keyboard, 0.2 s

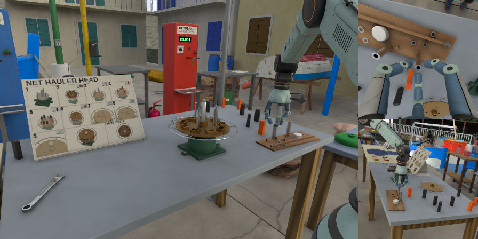R 433 316 954, 0 100 -1, -97 0 -24, 28, tips 0 -22 146, 19 11 146, -19 11 147. Base. Camera 403, 1 31 95, 100 -2 0

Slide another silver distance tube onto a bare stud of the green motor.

> f9
